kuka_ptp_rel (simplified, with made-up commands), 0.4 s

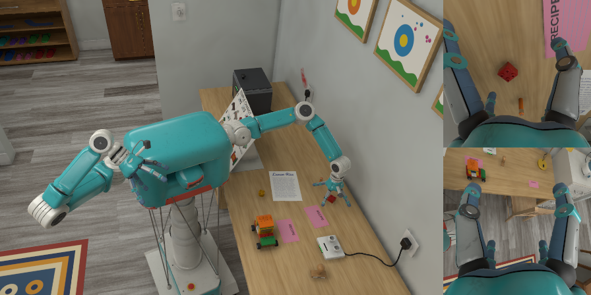R joints 88 73 -11 127 -68 93 -37, 315 -182 533, 51 55 -67, 62 -77 -16, 126, tips 0 -73 123, 72 0 123, 0 72 123, -72 0 123. L joints 19 100 -51 85 -74 57 -78, 312 658 55, 0 0 -100, 37 -93 0, 125, tips 0 69 123, 96 0 108, 0 -69 123, -96 0 108. Torso joints 410. Base. Camera 1136 -333 1412, -67 32 -67, 43 90 1

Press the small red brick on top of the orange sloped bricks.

R: PTP_REL {A1 -0.15, A2 0.07, A3 0.11, A4 0.00, A5 0.03, A6 -0.02, A7 -0.09}
L: PTP_REL {A1 -1.71, A2 -0.45, A3 -0.25, A4 -4.72, A5 3.01, A6 -0.39, A7 -7.05}
L: GRIP(92.1)
L: SET_thumb({thumb_x 0.0, thumb_y -9.5, thumb_z 0.3})
L: SET_middle({middle_x 0.0, middle_y 14.4, middle_z 0.4})
